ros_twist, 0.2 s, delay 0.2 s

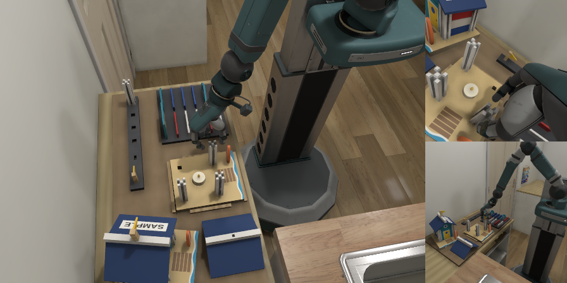R 251 -448 999, 19 21 -96, 1 -98 -21, 25, tips 15 19 125, 15 74 126, 7 43 74. Base. Camera 733 -542 1741, -54 11 -83, 19 98 1

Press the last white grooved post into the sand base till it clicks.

twist: {linear: {x: -0.156, y: -0.113, z: 0.099}, angular: {x: 0.00, y: 0.10, z: -0.16}}
gripper: {position: 0.025}
thumb: {thumb_x: 0.000, thumb_y: 0.000, thumb_z: 0.000}
index: {index_x: 0.000, index_y: 0.000, index_z: 0.000}
middle: {middle_x: 0.000, middle_y: 0.000, middle_z: 0.000}
cmd_vel: {linear: {x: 0.000, y: 0.000}, angular: {z: 0.00}}
